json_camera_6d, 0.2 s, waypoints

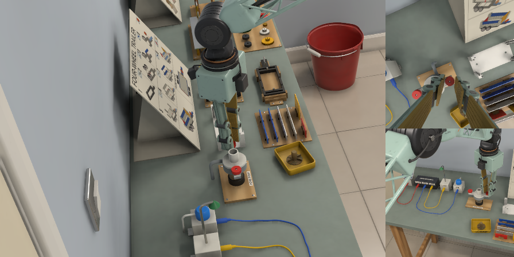R 98 25 1683, 14 77 62, 43 -61 66, 29. Camera 1196, -14 -77 -62
{"arm": {"position": [0.098, 0.025, 1.683], "rotation": [-0.891, -0.179, 0.417, 0.434, -0.610, 0.663], "gripper": 0.029}}

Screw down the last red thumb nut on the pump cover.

{"arm": {"position": [0.098, 0.025, 1.684], "rotation": [-0.888, -0.183, 0.421, 0.438, -0.609, 0.661], "gripper": 0.029}}
